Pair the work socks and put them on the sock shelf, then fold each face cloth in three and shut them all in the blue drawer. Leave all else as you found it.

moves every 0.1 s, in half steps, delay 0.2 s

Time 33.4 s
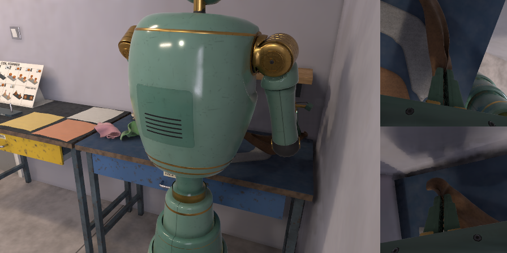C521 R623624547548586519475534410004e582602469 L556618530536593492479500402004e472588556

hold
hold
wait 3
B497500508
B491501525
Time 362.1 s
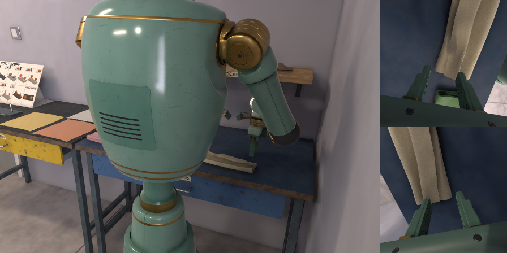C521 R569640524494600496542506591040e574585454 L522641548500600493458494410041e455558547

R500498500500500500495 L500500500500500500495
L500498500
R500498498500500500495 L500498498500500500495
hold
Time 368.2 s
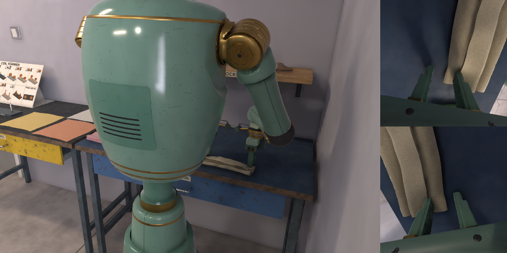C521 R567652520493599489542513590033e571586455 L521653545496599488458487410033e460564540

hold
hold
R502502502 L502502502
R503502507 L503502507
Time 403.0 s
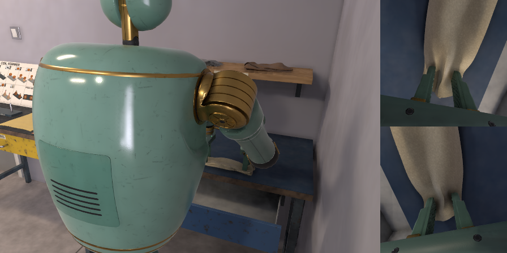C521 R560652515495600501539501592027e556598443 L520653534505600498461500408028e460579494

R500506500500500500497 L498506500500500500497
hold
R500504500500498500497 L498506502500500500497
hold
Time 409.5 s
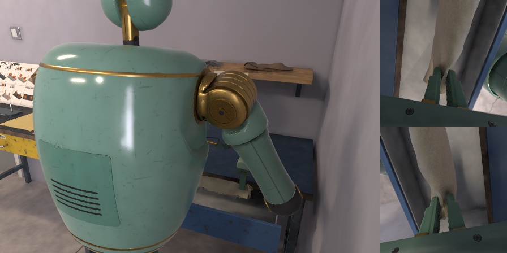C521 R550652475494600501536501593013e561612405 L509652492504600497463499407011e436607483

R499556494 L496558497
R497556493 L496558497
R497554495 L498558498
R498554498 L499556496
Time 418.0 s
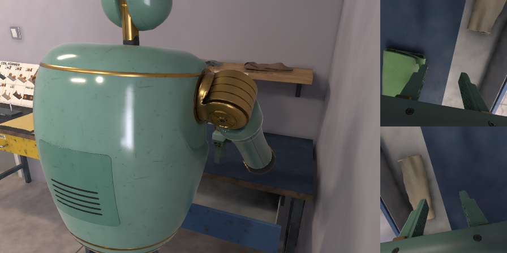C521 R531639510496600500539501592052e552601442 L491639529505600498460500408052e425599498

R475496561502502500500 L476498565502502500500
R484496538 L486498540
hold
hold
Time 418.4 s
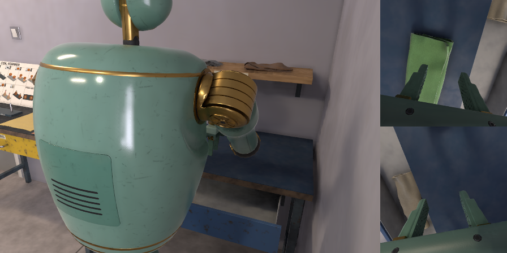C521 R525638524495600500541502591052e543593454 L486638544504600497458499409052e425594503

hold
hold
hold
B501504500
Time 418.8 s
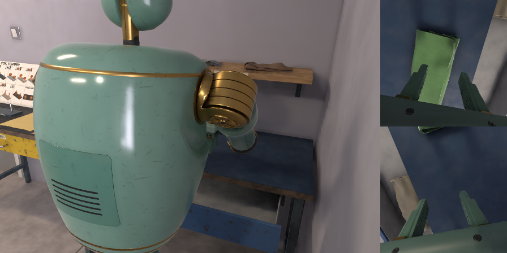C521 R525638526495600501541501591052e542592455 L486638546504600498458500409052e426593504

B502515501
B504529501
B506541502
B507548503
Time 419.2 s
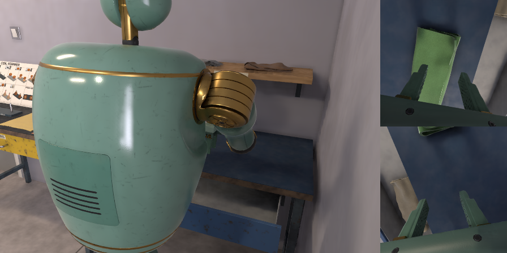C521 R524638526495600502541501591052e540593457 L485638547504600498458500409052e423593505

B507551502
B507549502
B506541502
B504529502
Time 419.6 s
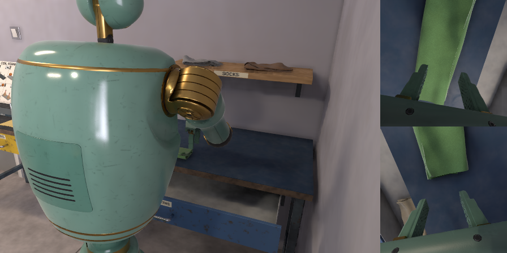C521 R503638538495600501540501591052e522593468 L464638558504600498458500409052e405593515

B502515501
hold
hold
hold
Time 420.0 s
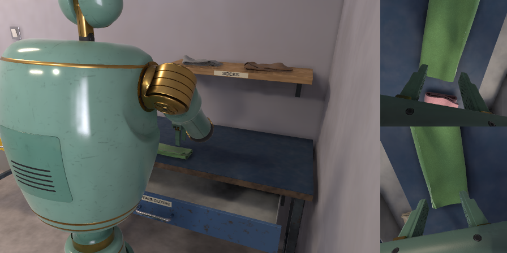C521 R491638546496600501540501592052e510593475 L452638565505600497459500409052e393593522

hold
R500514502498500502496 L501514504498500500496
R504528503495502503500 L505528507
R503530505493502503500 L503534508498500502500
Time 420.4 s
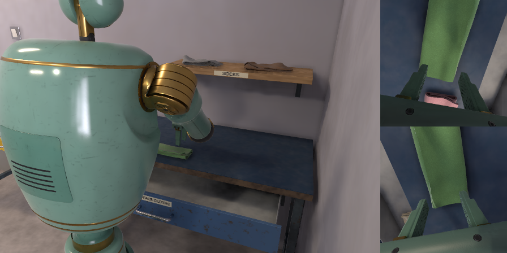C521 R491638546495600501540501592052e510593475 L452638565504600498459500409052e393593522

R503528505 L501532508496500501500
R502526502498500500500 L499526506
R502522500 L500522502
R500520500 L500520498
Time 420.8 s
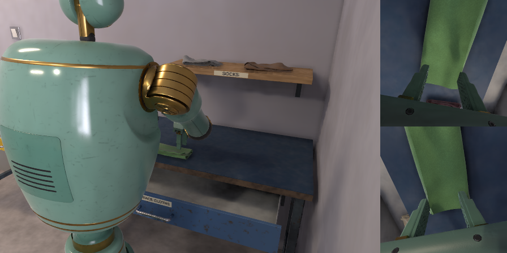C521 R492644547493600497541505591048e508591477 L453645567504600495459497409048e396592522

R500520498 L498518498
R498512498 L498510498
hold
L500500500
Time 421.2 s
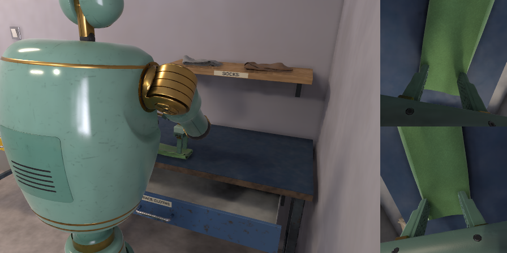C521 R493650547494600497541506591048e507591477 L453650567504600495459497409048e397593521

L500500500
hold
hold
R500502500 L500502498
R500504500 L500504498
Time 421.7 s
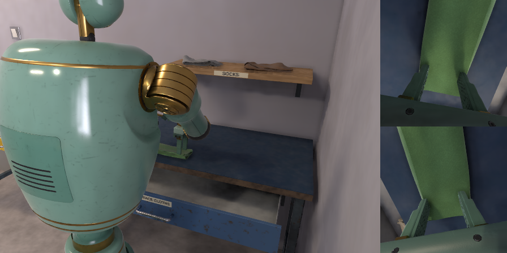C521 R492650546494600497541506591048e507591477 L453651567504600495459497409048e397593521

R500506498 L500504498
R500506498 L500506500
hold
hold
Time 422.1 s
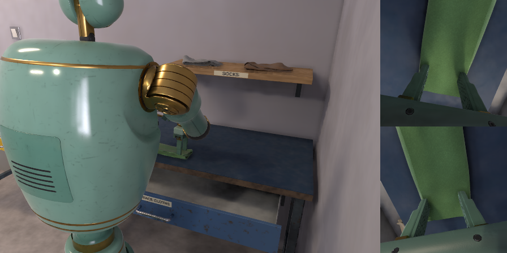C521 R492651547493600497541505591048e507591477 L453651567504600495459497409048e397593521

R500504498 L498504498
hold
R500504498
R500506498 L500504498
L500506498
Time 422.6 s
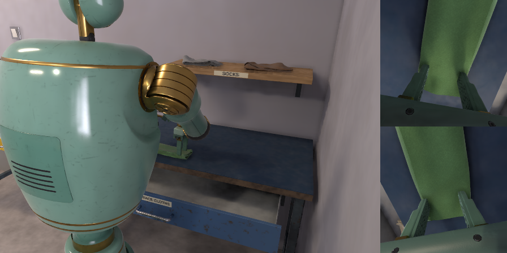C521 R492651547494600497541505591048e507591477 L453652567504600495459497409048e397593521

R498504498498500502497 L500504498500500502497
L498504498
R500504498500500500497 L498504498498500500497
R500506498500500500500 L498506498498500500497
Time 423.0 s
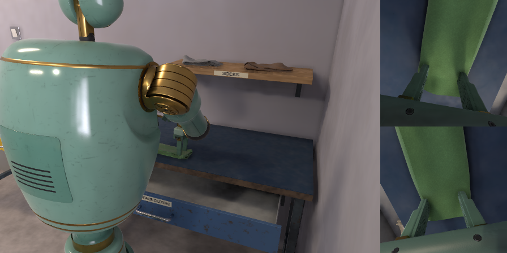C521 R492651547493600497541505591045e507591477 L453652567504600496459498409047e397593521

R500504498498500502497 L500506498498500500497
R500504498 L500504498498500500497
R500506498498500500497 L500504498498500502497
L498506498498500502497
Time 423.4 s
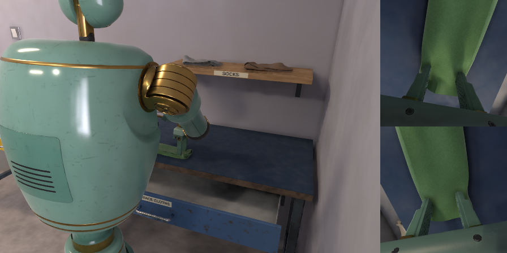C521 R492651547493600497541505591040e507591477 L453652567504600496459498409042e397593521

R500504498500500500497 L498506498498500500497
hold
R500504498498500500497 L498504498498500502497
hold
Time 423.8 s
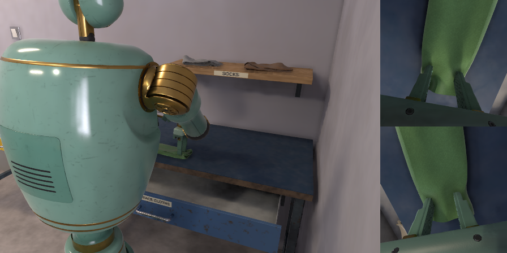C521 R492652547493600497541505591034e507591477 L453652567504600496459498409036e397593521

R500504498500500500497 L500504498500500500497
hold
R500504498498500502497 L498504498498500500497
R500506498
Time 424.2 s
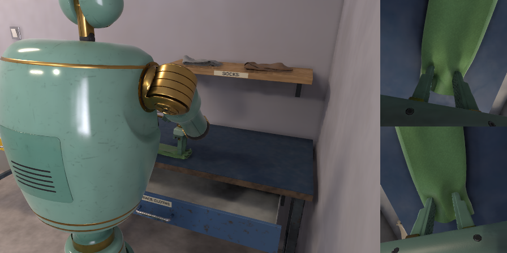C521 R492652547494600497541505591029e507592477 L453652567504600496459498409031e397593520

R500504498500500500497 L500504500500500502497
hold
R501506496 L498504500500500500497
L498506500
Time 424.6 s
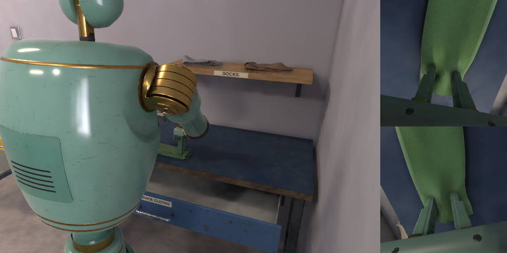C521 R492652547493600497541505591024e507591477 L453652567504600495458497409026e397593520

R500506498498500500497 L498506498498500500497
L498504498
R500504498498500500497 L498504500500500500497
hold
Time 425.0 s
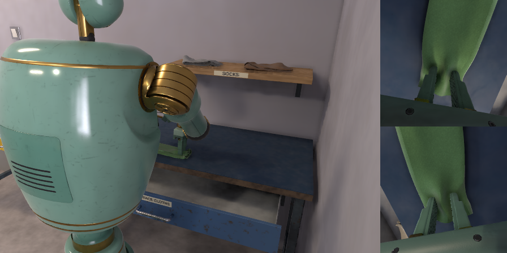C521 R492652547493600497541505591023e507591477 L453652567504600495458497409022e397593520

R501506496500500500497 L498506500500500502497
hold
R501506496498500500497 L498504500498500500497
hold
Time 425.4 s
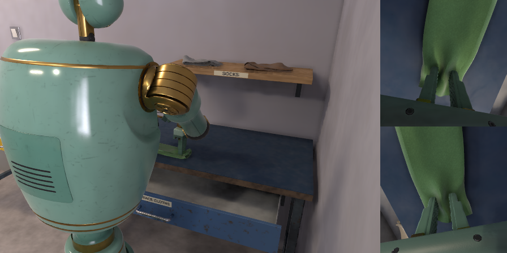C521 R492652547493600498541505591020e507591477 L453652567504600495458497409019e397593520

R500506498498500500497 L498506500500498500497
hold
R500506498498500502497 L498506498500500502497
hold
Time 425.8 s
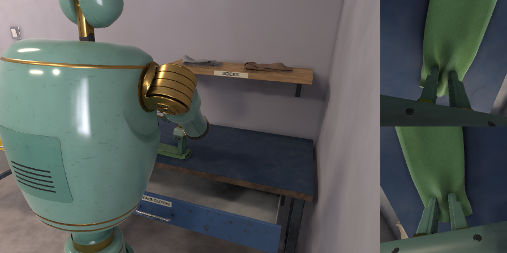C521 R492652547494600497541505591017e507591477 L453652567504600495458497409017e397593520

R501506496500500500497 L500504500500500500497
hold
R501506496498500500497 L498506500498500500497
hold
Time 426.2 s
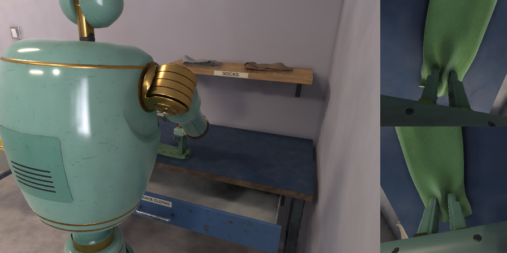C521 R492652547493600497541505591015e507591477 L453652567504600495458497409015e397593520

R500506498498500500497 L498506500500498500497
hold
R501506496500500500497 L498506500500500502497
hold
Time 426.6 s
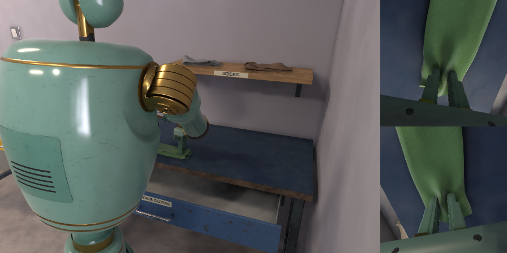C521 R492652547493600497541505591014e507591477 L453652567504600495459497409015e397593520

R500506498498500500497 L498506498500500500497
hold
R500506498498500500497 L498506500498500500497
hold
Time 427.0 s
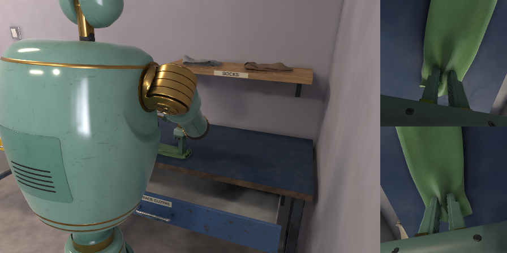C521 R492652547493600497541505591013e507591477 L453652567504600495458497409014e397593520

R501506496500500500497 L498506500500500502497
hold
R502506498498500500497
hold
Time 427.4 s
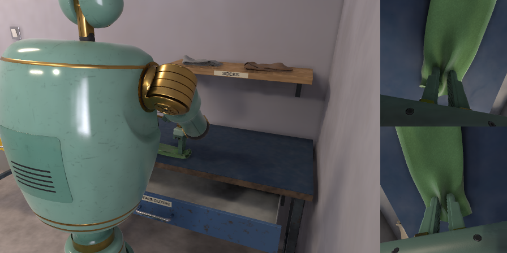C521 R492652547493600497541505591013e507591477 L453652567504600495458497409014e398593521

R501506496498500500497
hold
hold
R501498496 L498496498
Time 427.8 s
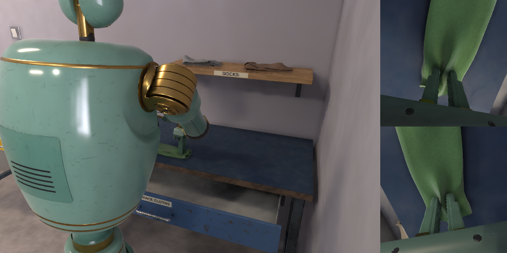C521 R492652547494600497541505591012e507591477 L453652567503600495458497409014e398593521

R499488494 L497488495
R499482494500500500497 L497484495500498500497
R499478494 L497480493500500500497
R497474490 L495474491500500500500
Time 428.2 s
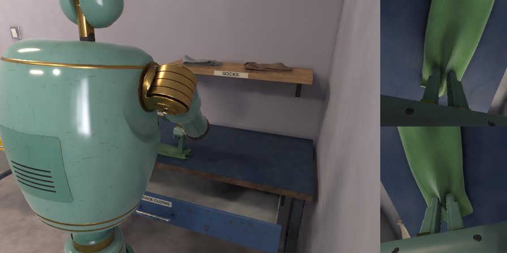C521 R492651546494600497541506591011e507592477 L453651567503600495458497409013e397593521

R496472485 L495472489500500500497
R494470483 L494470485
R494472485 L494472483
R495482491 L497484490
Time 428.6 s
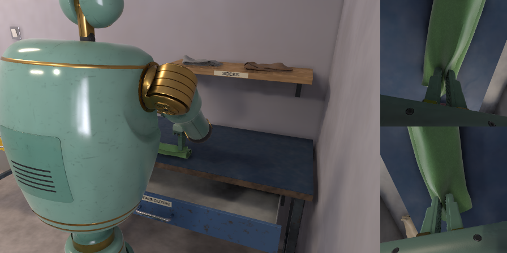C521 R492646545494600497541505591010e509593475 L452647565504600495458497409009e394594521

L498494498
hold
hold
L500500498
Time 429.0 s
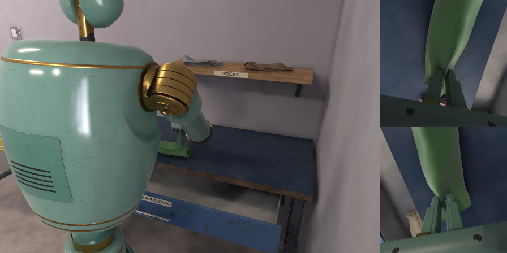C521 R491641542494600497541505591010e510594474 L452642563504600495458497409009e393595521

R500498498 L501498496
R499490492 L499492492
R500484484 L496484485
R499480482 L496478483
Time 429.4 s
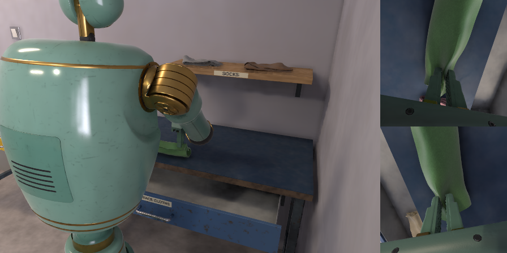C521 R491641542494600497541506591010e510594474 L452642563503600495458497409009e393595521

R497480479 L499478482
R498486469 L497488467500498500500
R498496455 L493498452
R497500449500498502500 L494502447
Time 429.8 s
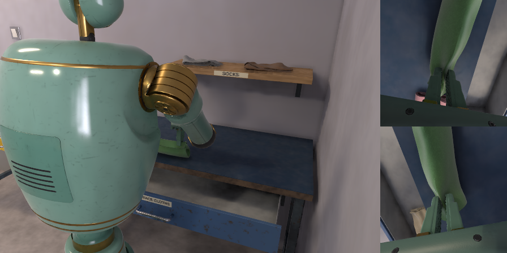C521 R490637538494600497541505591010e512596471 L451637559504600495459497409009e391595521

R497502451 L496500447498498500500
R497502451500498500500e531512468 L496500447
R497500449e541502470 L498500447500498500500
R497500449498498500500e539502471 L498500445500498502500
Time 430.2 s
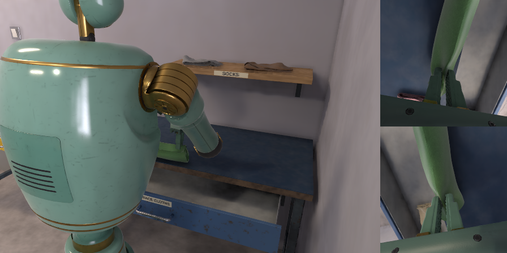C521 R490637527493600498540505592010e517601464 L450638547504600495460497408009e385599518

R499500449498496500500e532504472 L498498445500496502500
R497500451e536498473 L496500447
R495500451500498500500e540492473 L496500447498498500500
R495500451500498502500 L496498447498498500500
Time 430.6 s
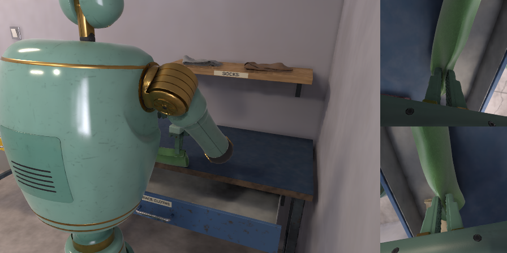C521 R490637517494600498538504592010e525602457 L449638537504600496462498408009e381601516

R497504451 L496500447e490510488
R491518450 L491514450e487520476
R485532451 L486532454
R487550466 L486550468500498500500
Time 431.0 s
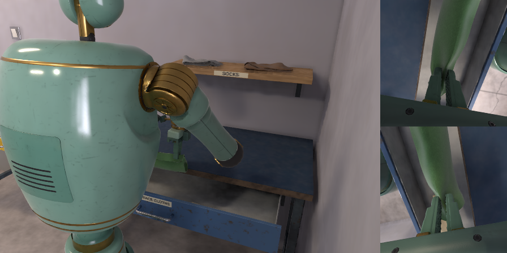C521 R489638505493600498537504593010e532602450 L448638524504600496463498407009e378603514

R495562481 L491562480
R499562492 L497562490
R498556498 L501556496
R500554500e475520480 L500554498
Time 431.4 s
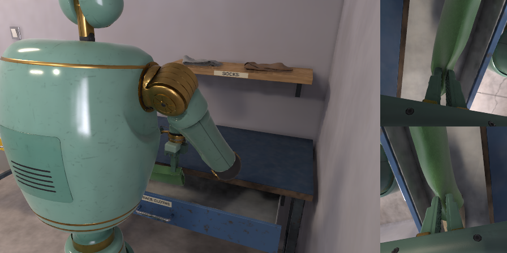C521 R486649499493600497537505593010e529608441 L446650517504600495463497407009e375610505

R500552500 L498554500
R500552498 L498554500
R500552498 L498554498
R499554496 L498552500
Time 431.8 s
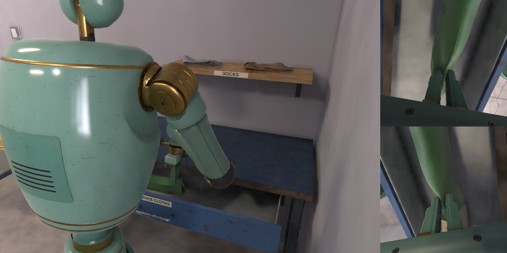C521 R486662499493600497537505593010e524612437 L446662517504600495463497407009e375613500

R501552496 L500550500
R500538498 L500540500
R500524500 L500526500
R500520502 L500518500
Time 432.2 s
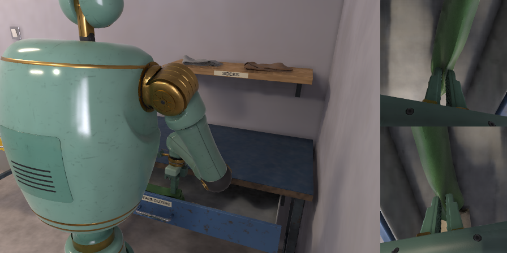C521 R486673498493600497537505593010e521614435 L446674517504600495463497407009e375614497

R500520500 L500518500
R498518500 L498520500
R498518500 L498520498
R500518500 L498520498
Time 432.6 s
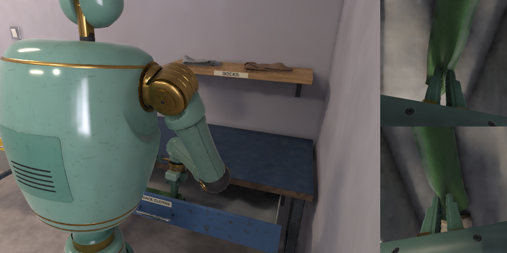C521 R486678498493600498537505593010e520614435 L446679517504600495463497407009e376615496

R500518500 L500518500
R500518500 L500518500
R500516500 L500516500
R500510500 L500510500
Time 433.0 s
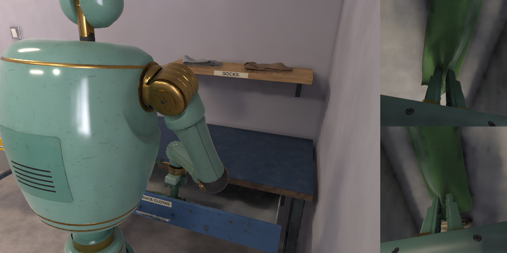C521 R486682499493600498537505593010e519615435 L446683517504600495463497407009e376615495

hold
hold
hold
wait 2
R500504500 L500504498
